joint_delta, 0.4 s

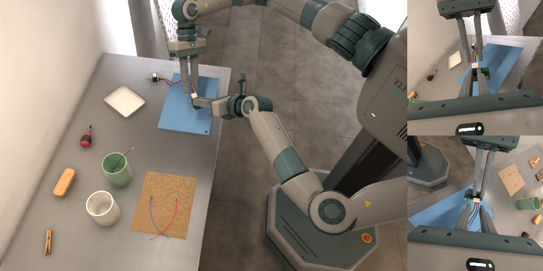R joints -43 74 50 106 -72 79 -94, 431 -546 1008, 28 49 -82, 94 3 34, 27. L joints 68 -21 -90 85 -145 47 17, 437 -489 1001, 21 -81 -54, -94 -2 -34, 13. Torso joints 751. Camera 834 91 1851, -32 -45 -83, -81 58 0

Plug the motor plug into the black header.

R500500500501500500502490 L500500500500500500500487
